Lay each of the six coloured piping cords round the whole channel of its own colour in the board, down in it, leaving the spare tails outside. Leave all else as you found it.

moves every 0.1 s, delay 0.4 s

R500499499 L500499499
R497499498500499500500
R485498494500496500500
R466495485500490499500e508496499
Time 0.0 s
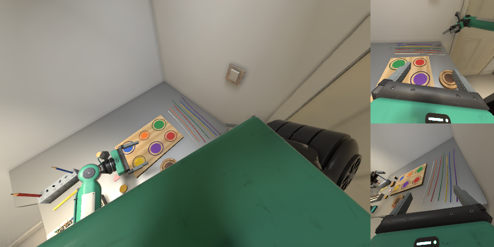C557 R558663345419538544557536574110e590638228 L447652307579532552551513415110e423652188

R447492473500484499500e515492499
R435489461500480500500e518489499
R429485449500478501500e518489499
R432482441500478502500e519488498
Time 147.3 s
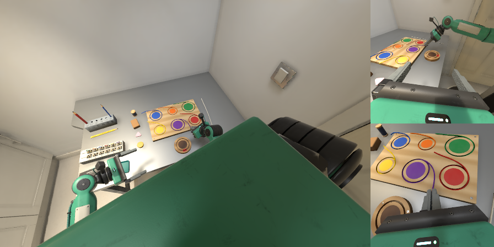C557 R512680358453571553575500566002e563650239 L446652297579532552551513415110e424650178

hold
hold
hold
R501500500
R502500500
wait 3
R501490499
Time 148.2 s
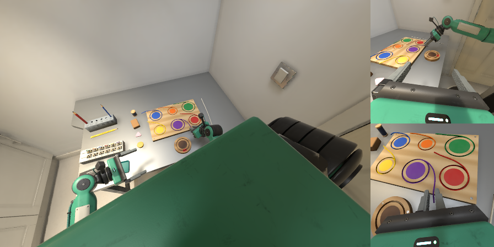C557 R512680358454571553575500566015e563650240 L446652297579532552551513415110e424650178

R502480498
R505468497e505500503
R510460495500499500500e498501502
R518455491500498500500e495500499
R523455487500497500500e505499500
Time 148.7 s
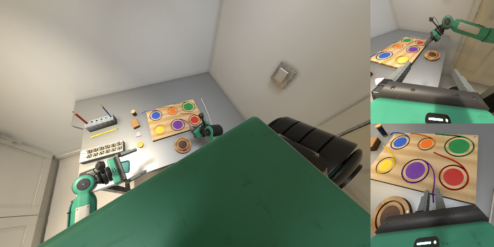C557 R512679358454571553575500566015e563651240 L446652297579532552551513415110e424650178

R526458485500496500500e520498502
R526461486500497500500e525497504
R523467488500497500500
R519472490
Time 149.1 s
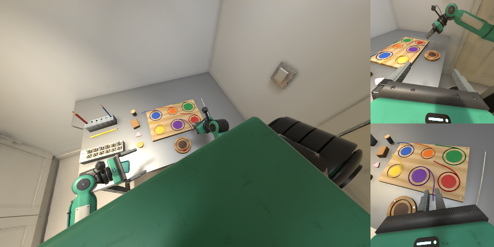C557 R516664356453571553574500567015e562651240 L446652296579532552551513415110e424650178

R515479492500498500500
R511484493
R506492496
hold
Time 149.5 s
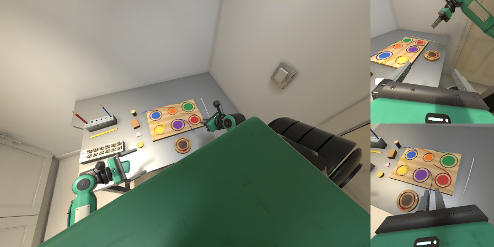C557 R526647350451571551571500570015e571649241 L446652297579532552551513415110e423650178

hold
R500499499
hold
hold
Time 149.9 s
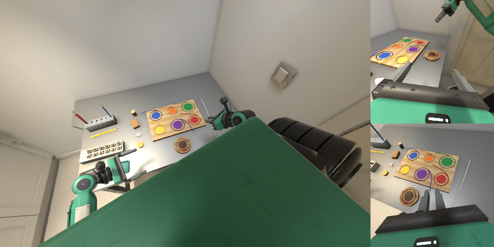C557 R531641348450571550570500571015e575649242 L446652297579532552551513415110e423650178

hold
hold
hold
hold
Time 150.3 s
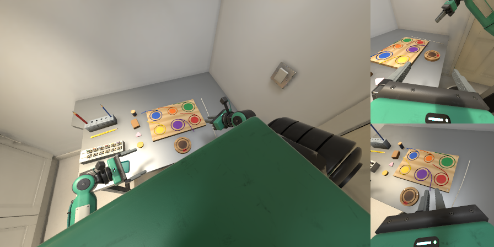C557 R531641348450571550570500571015e575649242 L446652297579532552551513415110e423650178

hold
hold
hold
hold
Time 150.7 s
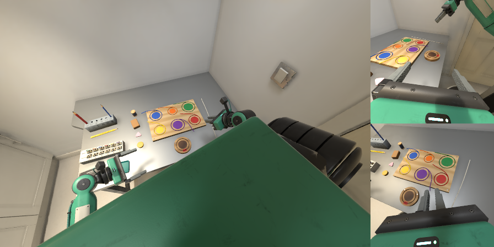C557 R531641348450571550570500571015e575649242 L446652297579532552551513415110e423650178

done
